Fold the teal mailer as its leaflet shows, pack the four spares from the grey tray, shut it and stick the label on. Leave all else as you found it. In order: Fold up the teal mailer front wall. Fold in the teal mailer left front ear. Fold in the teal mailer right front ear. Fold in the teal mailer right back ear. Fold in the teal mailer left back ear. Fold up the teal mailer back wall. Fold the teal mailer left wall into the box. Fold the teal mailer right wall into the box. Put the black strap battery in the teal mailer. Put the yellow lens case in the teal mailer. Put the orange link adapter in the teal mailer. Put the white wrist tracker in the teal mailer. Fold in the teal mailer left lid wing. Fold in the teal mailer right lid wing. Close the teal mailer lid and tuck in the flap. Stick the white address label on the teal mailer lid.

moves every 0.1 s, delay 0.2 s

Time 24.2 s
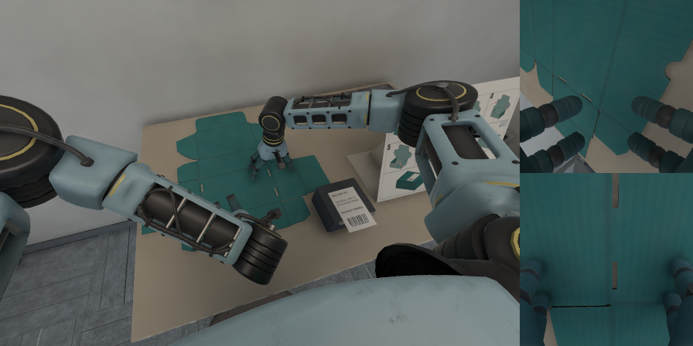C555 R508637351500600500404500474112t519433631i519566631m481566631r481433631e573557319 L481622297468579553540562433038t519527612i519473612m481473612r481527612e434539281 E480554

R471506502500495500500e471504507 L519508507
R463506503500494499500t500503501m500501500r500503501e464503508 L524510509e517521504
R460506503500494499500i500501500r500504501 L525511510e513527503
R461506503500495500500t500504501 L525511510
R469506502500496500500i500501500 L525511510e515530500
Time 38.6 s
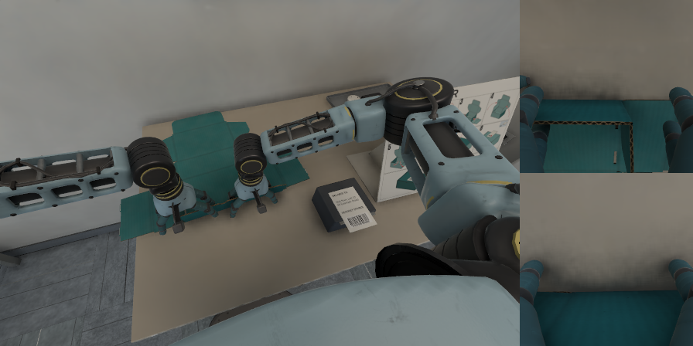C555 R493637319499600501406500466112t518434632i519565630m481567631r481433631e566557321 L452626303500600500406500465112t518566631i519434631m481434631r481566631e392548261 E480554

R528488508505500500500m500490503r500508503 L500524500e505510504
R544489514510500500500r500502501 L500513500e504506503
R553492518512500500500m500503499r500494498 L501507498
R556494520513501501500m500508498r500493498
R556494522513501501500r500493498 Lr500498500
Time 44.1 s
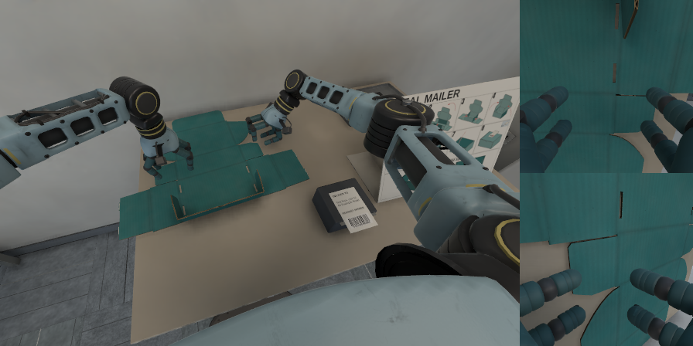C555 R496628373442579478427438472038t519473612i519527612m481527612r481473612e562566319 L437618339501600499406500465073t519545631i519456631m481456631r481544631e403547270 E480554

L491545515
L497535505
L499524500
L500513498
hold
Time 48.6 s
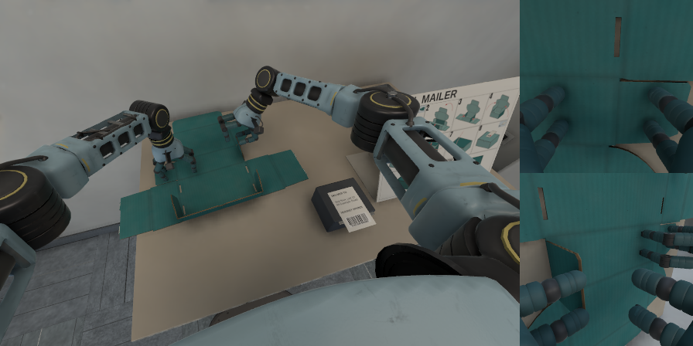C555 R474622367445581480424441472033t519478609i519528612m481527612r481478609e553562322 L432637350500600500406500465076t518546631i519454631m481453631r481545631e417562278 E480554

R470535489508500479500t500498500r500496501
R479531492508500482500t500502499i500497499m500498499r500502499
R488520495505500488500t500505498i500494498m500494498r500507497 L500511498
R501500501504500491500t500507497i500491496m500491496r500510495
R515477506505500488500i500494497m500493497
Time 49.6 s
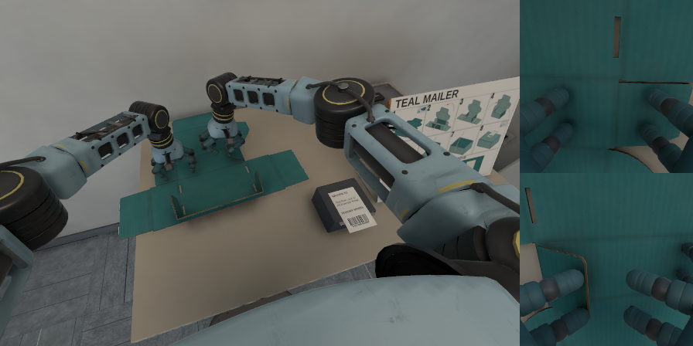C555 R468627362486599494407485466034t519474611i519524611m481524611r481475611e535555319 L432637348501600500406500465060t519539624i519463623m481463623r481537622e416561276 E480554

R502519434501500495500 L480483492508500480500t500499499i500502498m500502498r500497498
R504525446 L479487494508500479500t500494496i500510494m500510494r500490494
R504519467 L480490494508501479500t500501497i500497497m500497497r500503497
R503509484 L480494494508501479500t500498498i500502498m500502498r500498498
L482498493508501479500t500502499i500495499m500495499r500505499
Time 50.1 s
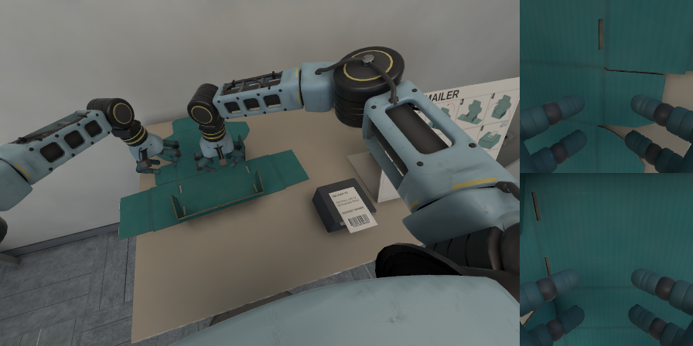C555 R470625341500600501406500465039t519472612i519527612m481527612r481473612e541546321 L426628347523597509409525466035t519526614i519476614m481476614r481524614e401558268 E480554

L483503493508500479500
L484507493507500480500t500502500i500497500m500497500
L487507494506500484500
L492505496504500490500
hold
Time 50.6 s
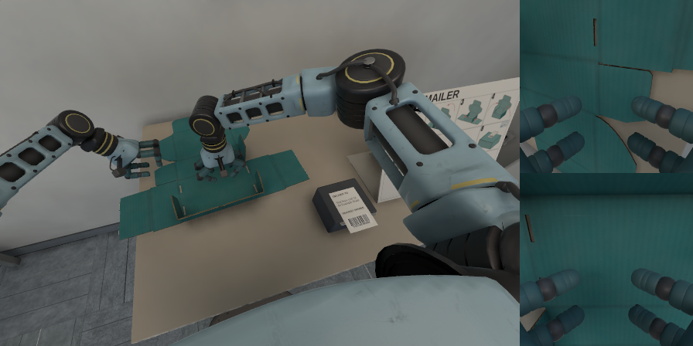C555 R471628337500600500406500465039t519472612i519527612m481527612r481473612e542547321 L419627345550584519421554471038t519527612i519473612m481473612r481527611e393565259 E480554

hold
hold
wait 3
R502500499 L502499498
R503500499
hold
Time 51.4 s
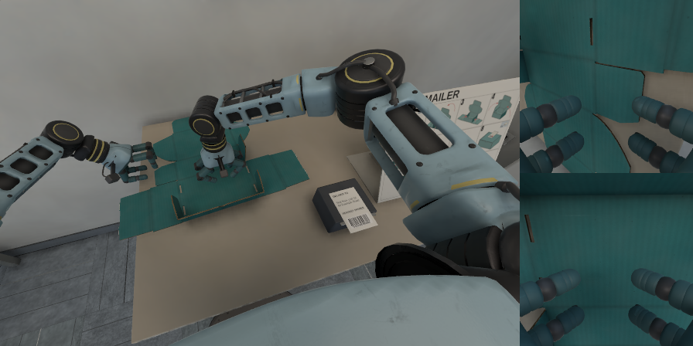C555 R471628337500600499406500465039t519472612i519527612m481527612r481473612e542547321 L416629344558579521426562473039t519527612i519473612m481473612r481527611e393568258 E480554

hold
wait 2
Rt500499502i500502502m500502502r500498502
Rt500490511i500510511m500510511r500490511
Rt500477517i500524518m500524518r500476518
Rt500469515i500532516m500532516r500468516
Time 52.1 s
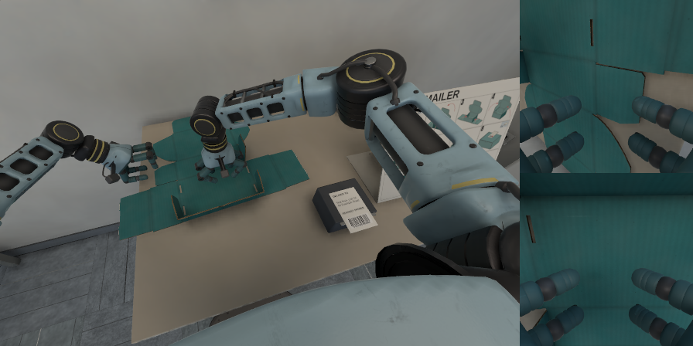C555 R471628337500600499406500465041t519471614i519529613m481528613r481471613e542547321 L417628344558579521426562473039t519527612i519473612m481473612r481527611e393568257 E480554

Rt500476508i500527509m500527509r500473509
hold
Rt500494500i500508500m500508500r500492500
hold
hold
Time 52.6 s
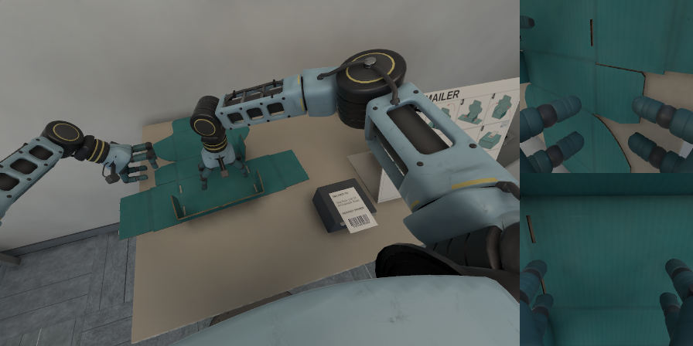C555 R471628337500600499406500465111t519437631i519564631m481564631r481436631e542547321 L417628344558579521426562473039t519527612i519473612m481473612r481527611e393568257 E480554

R501511499t500501500i500499500m500499500r500501500
R500521499t500501500 L501501499
R500525498501500500500e491510499 L500511499
R500521499e493509499 L500522499e510508507
R501518499e494509499 L501525499
R501516499e495511499 L504521499
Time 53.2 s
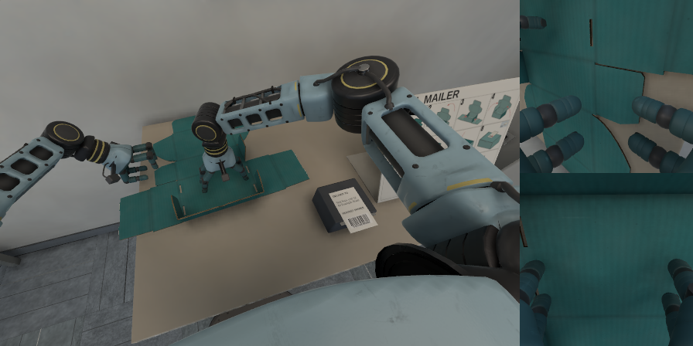C555 R471633336500600499406500465112t519435631i519565631m481565631r481435631e541550321 L417629344558579521426562473039t519527612i519473612m481473612r481527611e393568257 E480554

R501512499500499500500e496509499 L506513500500499500500
R501510499500498500500e495506499 L508507502
R500510499500497500500e496506499 L508504503
R500509499500496500500r500501501 L509502504
L508499503r500501501
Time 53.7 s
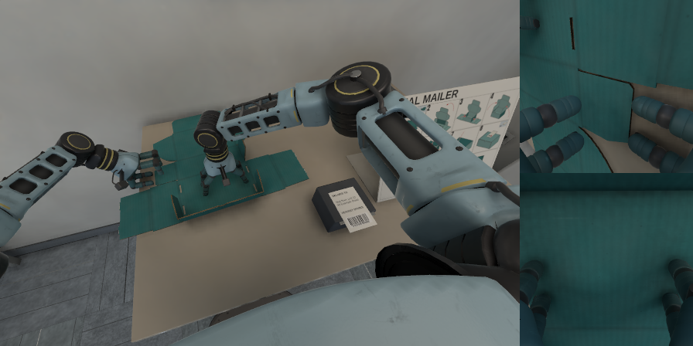C555 R471637337500600501406500465112t519434631i519565631m481565631r481435631e539552321 L417637345558579522426562473039t519527612i519473612m481473612r481527611e396571260 E480554

Rt499502501m500501500 L506496502
Rr500503501 L506494502
L506491502
Ri500501500m500502499 L507486503
Rt498503501r500504502 L509482503
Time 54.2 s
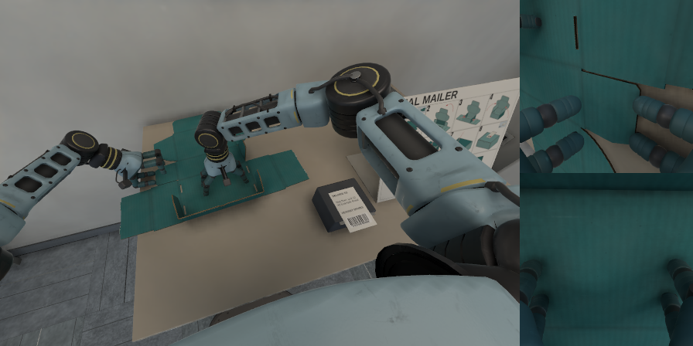C555 R471637338499600501407499464112t519434630i519564631m481563632r481433630e540552322 L419637345557579521426561472040t519528612i519473612m481473612r481528612e397571261 E480554

Rt498504501m500503499 L513478505r500499499
Rr500505502 L517477506500500499500t500499499
Rt498504502i500501500 L521477508
Rr500505502 L526478510
R501509498500499499500i500501500m500503499r500505502 L530482511
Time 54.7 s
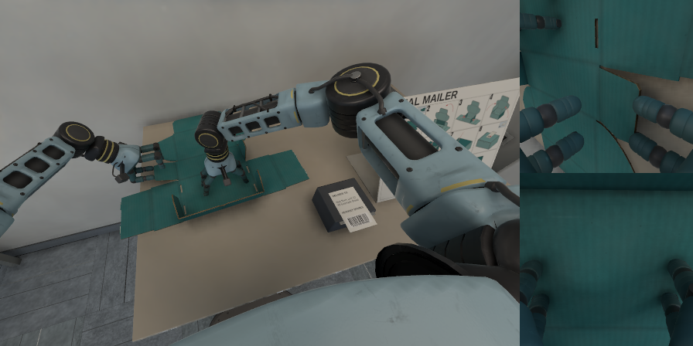C555 R471637338499600501407500464112t519434630i519564631m481564631r481433631e540552322 L421630346557579521426561472039t519528612i519473612m481473612r481527612e395568261 E480554

Rr500506502 L533486512
R502510499499501500500t499504501 L533495513r500502502
R502510499499501500500 L533504512500500500500t500503503
L531511512499500504500r500504503
Rm500501500 L530518512497500509500t500506504r500506504
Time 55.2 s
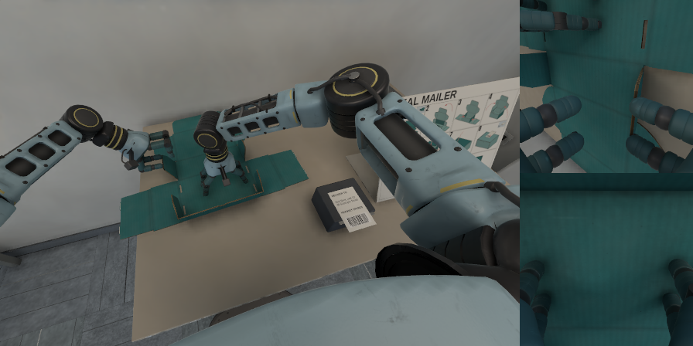C555 R471637338500600501407500464112t518435631i519565631m481565631r481435631e539552322 L431621350557579521426561472036t519525609i519473612m481473612r481524609e396565264 E480554

L532526513494500514500t500508505r500508505e534497525
L533534513493500518500t500510505r500510505e544497529
Ri500498501m500500501 L532534513493500520500t500504501r500507503
Rm500499501 L526533509493500521500t500499499r500504501
Rt500502501r500503501 L516525506495500516500r500501500
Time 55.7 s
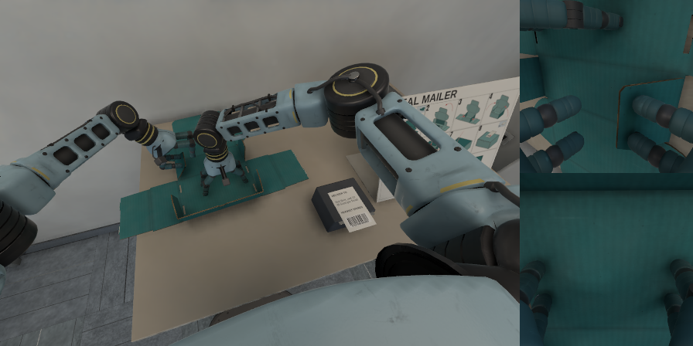C555 R471637338500600500406500465112t518436631i519566631m481566631r481436631e539552321 L443628355546587516418549469041t519529613i519473612m481473612r481528613e408564272 E480554

Ri500498501 L506511503498500511500t500497497i500503497m500503497r500498497
Rm500498500 L494492501503499511500r500497497
Ri500497501 L483478499507499515500t500497498r500497498
L473470499511498519500t500497498i500502499m500502499r500497498
L468472500513498520500t500499500i500501500m500501500r500499500
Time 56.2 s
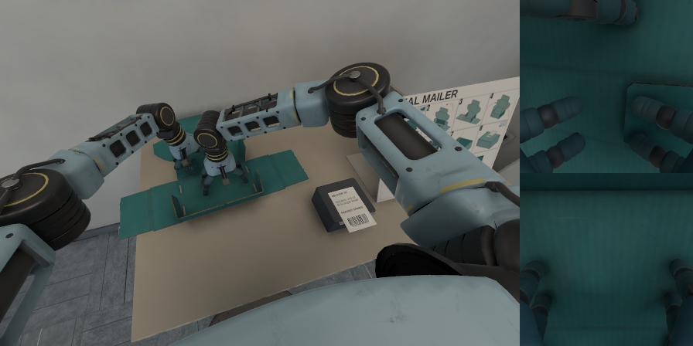C555 R471637337500600500406500465112t518436631i519566631m481566631r481436631e539552321 L449636357525596511410528467036t519526611i519475610m481475610r481527611e421564278 E480554

Rm500498501 L463483504515497519500t500497499i500505498m500505498r500496498e474473490
L459494508516497518500t500497499i500506498m500506498r500495498
Ri500497501 L458504510517497517500t500496498i500506498m500506498r500494497
L461509511516497516500t500501500i500498501m500498501r500501500
L473507508512498511500r500502501
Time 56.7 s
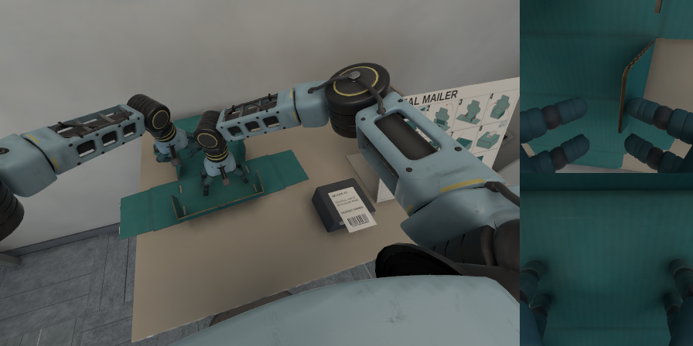C555 R471637337500600500406500465112t518435631i519565631m481566631r481435631e539552321 L435627358499595530406509467027t519522609i519479608m481479608r481523609e408553274 E480554

L487504505507499506500t500502501
Rm500498501
Rt501502501
Rm500497501
hold
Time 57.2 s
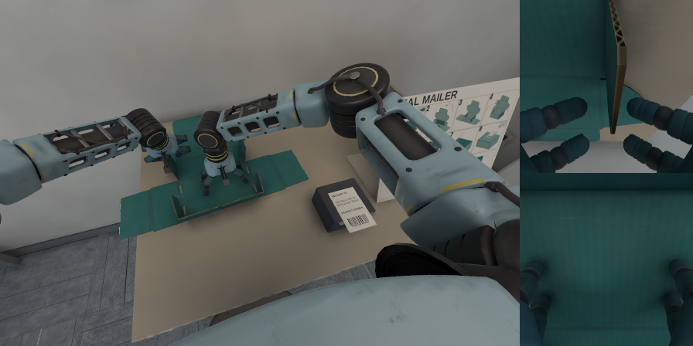C555 R471638337500600500406500465112t518435631i519565631m481565631r481435631e539552321 L425630362484588544406501465030t519523609i519478609m481478609r481523609e405552272 E480554

Rt500503502i500497502
Rr500504502 L500501500
L499501501
Rt500503501
L500501501
hold
Ri500496501
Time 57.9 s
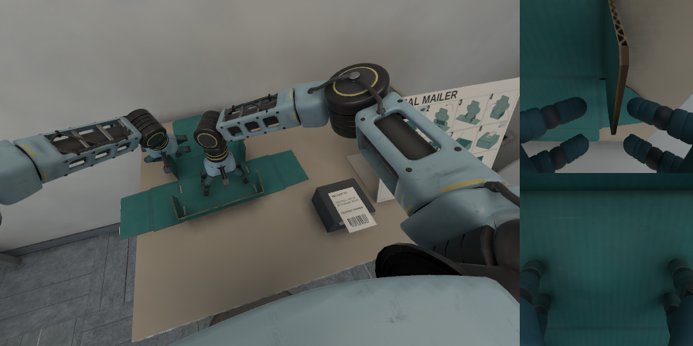C555 R471637337500600500406500465112t519435632i519565632m481565631r481435631e539552321 L424630362484588544406500465030t519523609i519477609m481477609r481523609e406552272 E480554

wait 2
Rt500503500 Lt500495500i500505500m500505500r500495500
L500500500500500501500
Rt500504501i500496501m500497502 Lt500495500i500505500m500505500r500495500
Rr500505501 Lt500495500i500505500m500505500r500495500
Lt500495500i500505500m500505500r500495500
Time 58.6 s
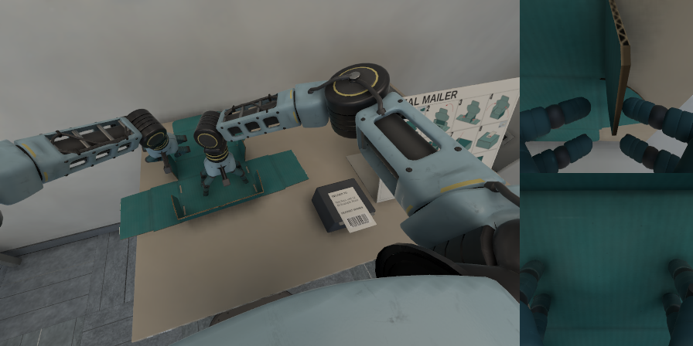C555 R471637337500600500406500465112t519435631i519565631m481565631r481435631e539552321 L424630362484588544406500465022t519519609i519481609m481481609r481519609e406552273 E480554

Lt500495500i500505500m500505500r500495500
Lt500495500i500505500m500505500r500495500
Lt500495500i500505500m500505500r500495500
Lt500495500i500505500m500505500r500495500
Rm500496501 Lt500495500i500505500m500505500r500495500
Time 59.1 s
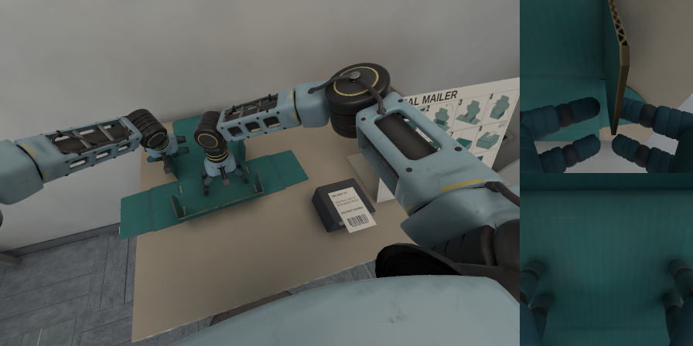C555 R471637337500600500406500465112t519435631i519565631m481565631r481435631e539552321 L424630362483588544406500465007t519511609i519488609m481488609r481512609e406552273 E480554

Lt500495500i500505500m500505500r500495500
Rr500505502 Lt500499500i500501500m500501500r500499500
Rm500496501 Lt500498497i500504496m500502497r500497497
Ri500496502 Lt500496495i500507493m500506494r500494494
Lt500494494i500509492m500508493r500492493
Rt499504502 Lt500495496i500508494m500507495
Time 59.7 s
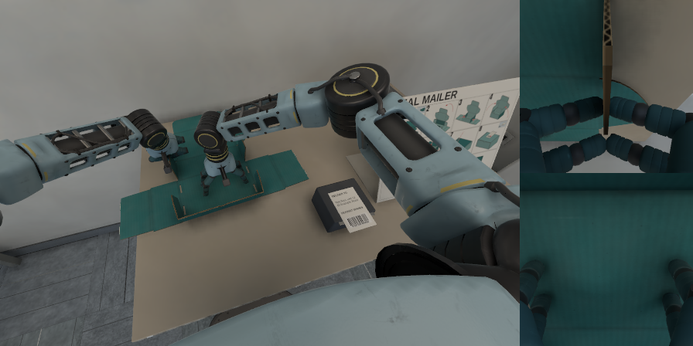C555 R471638337500600500406500465112t519435631i519565631m481565631r481435631e539552321 L424630362483588544406500465000t519507610i519492609m481493609r481507609e406552273 E480554

L501498499t500495497i500508495
Rr500505503 L501496497
L502493495
L503491492
L505488488
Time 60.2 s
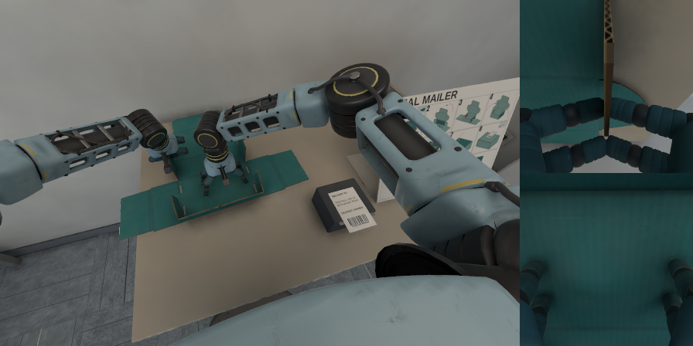C555 R471637337500600500406500465112t518435631i519565631m481565631r481435631e539552321 L424629362483588544406500465000t519507608i519493608m481494607r481505607e406552272 E480554

L507487485
Rt500504501 L508486480i500509493r500493495
Rr500506501 L509487476
L511488472500500500500e487485489
L512491470e488485489
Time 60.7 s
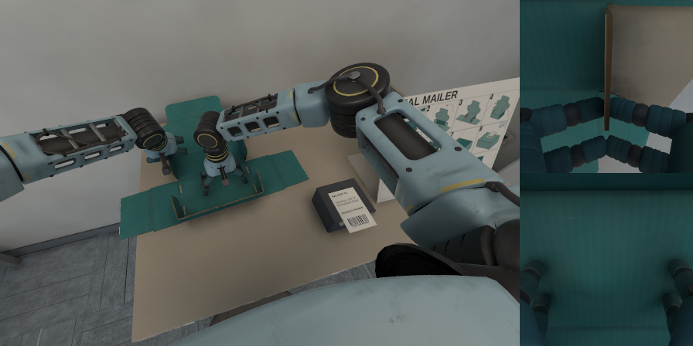C555 R471637337500600500406500465112t518435631i519565631m481565631r481435632e539552321 L426625357483588545406500465000t519507609i519493609m481494607r481505607e402548270 E480554

L512496469
L511500470
L511504471
Rm500496502 L510506473500500500500
L510509476
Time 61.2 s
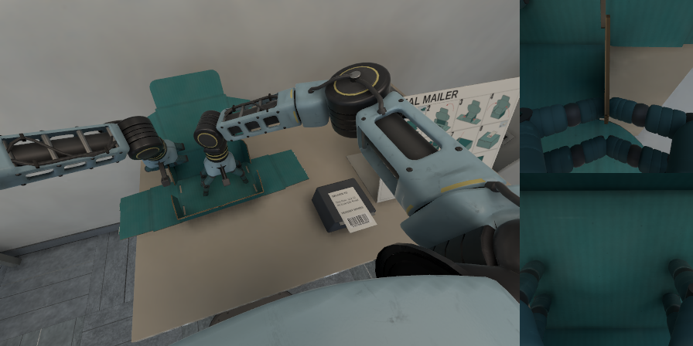C555 R471637337500600500406500465112t518435631i519565631m481565631r481435631e539552321 L430621345483588545406500465000t519507609i519493609m481494607r481505607e396543265 E480554

L508509480
L506509485
Rt500504502 L505507489
L503506493
Ri500495502m500495502
